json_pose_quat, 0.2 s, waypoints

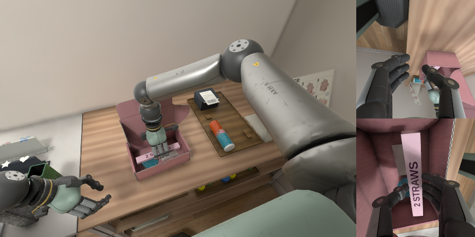R 503 -73 944, -14 -1 -99, -99 -7 14, 25, tips 0 -22 145, 23 21 147, 0 21 147, -23 21 147. L 364 153 1028, 5 -50 -86, 100 10 0, 26, tips 0 23 145, 23 -21 147, 0 -21 146, -23 -21 147. Base. Head -20 48. Camera 129 -25 1572, 63 -23 -75, -34 -94 0
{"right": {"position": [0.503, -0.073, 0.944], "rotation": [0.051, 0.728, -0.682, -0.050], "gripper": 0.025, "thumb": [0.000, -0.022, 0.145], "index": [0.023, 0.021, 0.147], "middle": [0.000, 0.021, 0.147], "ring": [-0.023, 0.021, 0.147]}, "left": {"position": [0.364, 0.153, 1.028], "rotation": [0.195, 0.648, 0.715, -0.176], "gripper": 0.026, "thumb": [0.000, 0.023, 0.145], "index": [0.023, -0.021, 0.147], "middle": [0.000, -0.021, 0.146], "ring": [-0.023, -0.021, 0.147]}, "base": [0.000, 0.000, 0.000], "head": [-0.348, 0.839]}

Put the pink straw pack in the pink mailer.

{"right": {"position": [0.498, -0.073, 0.906], "rotation": [0.049, 0.728, -0.682, -0.048], "gripper": 0.011, "thumb": [0.000, -0.014, 0.142], "index": [0.023, 0.017, 0.146], "middle": [0.000, 0.016, 0.146], "ring": [-0.023, 0.016, 0.145]}}
